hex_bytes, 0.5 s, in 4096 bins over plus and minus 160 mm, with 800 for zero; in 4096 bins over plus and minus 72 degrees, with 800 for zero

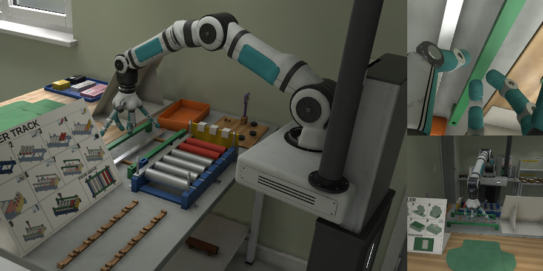R -236 675 1469, 0 100 0, -52 0 86, 28, tips 0 -22 146, 113 -37 129, 12 18 146, -12 18 146, -107 -35 134. Base. Camera 756, 3 42 91, 100 -7 0

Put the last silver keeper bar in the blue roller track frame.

74975A7FD8007FBD59D0A8008008008008008008097FE80C8008008007FD7FE7FF800800800
